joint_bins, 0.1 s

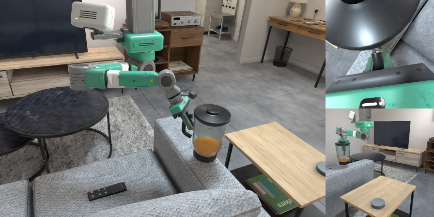R joints -22 98 -80 134 90 -61 25, -78 419 788, -39 37 -84, 70 71 -1, 18. Torso joints 70. Base. Camera 394 1144 1363, -36 -78 -50, -92 40 4

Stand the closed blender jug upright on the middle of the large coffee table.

145 127 129 131 127 125 130 1 129 128 128 128
